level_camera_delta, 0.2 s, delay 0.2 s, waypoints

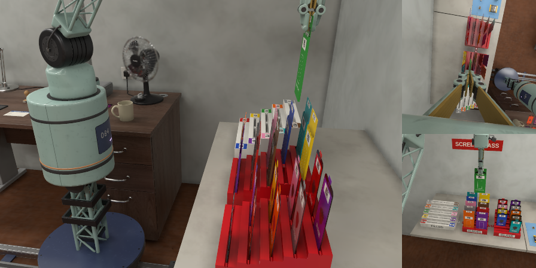R 247 69 791, -3 100 0, -99 -3 17, 1. Base. Camera 535, 0 40 91, 100 0 0

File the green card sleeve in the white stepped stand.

R501517604501500502499 B500500500
